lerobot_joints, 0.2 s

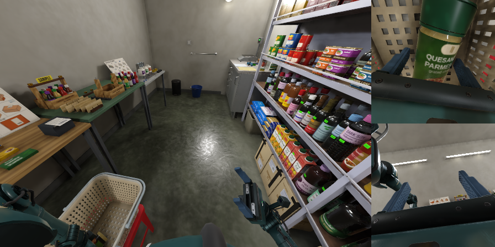R joints -1 24 -24 86 -14 81 -122, 358 -116 906, 12 66 75, 99 -17 -1, 100. L joints 39 55 -132 65 -122 2 -141, 173 480 463, 0 -1 -100, 28 96 -1, 91. Torso joints 354. Base. Head 10 35. Camera 116 15 1299, 81 14 -57, 17 -98 0
{"right_j1.pos": -1.3, "right_j2.pos": 23.8, "right_j3.pos": -23.7, "right_j4.pos": 86.4, "right_j5.pos": -13.5, "right_j6.pos": 81.2, "right_j7.pos": -121.6, "right_grip.pos": 91, "left_j1.pos": 38.7, "left_j2.pos": 54.9, "left_j3.pos": -132.1, "left_j4.pos": 64.9, "left_j5.pos": -122.1, "left_j6.pos": 2.3, "left_j7.pos": -141.2, "left_grip.pos": 83, "t1.pos": 353.6, "forward.pos": 0.0, "left.pos": 0.0, "turn_left.pos": 0.0, "pan.pos": 10.0, "tilt.pos": 35.0}

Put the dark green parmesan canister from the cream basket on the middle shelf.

{"right_j1.pos": -1.3, "right_j2.pos": 23.8, "right_j3.pos": -23.7, "right_j4.pos": 86.3, "right_j5.pos": -13.5, "right_j6.pos": 81.3, "right_j7.pos": -121.6, "right_grip.pos": 91, "left_j1.pos": 38.7, "left_j2.pos": 54.8, "left_j3.pos": -132.1, "left_j4.pos": 64.7, "left_j5.pos": -122.1, "left_j6.pos": 2.4, "left_j7.pos": -141.1, "left_grip.pos": 83, "t1.pos": 353.6, "forward.pos": 0.0, "left.pos": 0.0, "turn_left.pos": 0.0, "pan.pos": 10.0, "tilt.pos": 35.1}
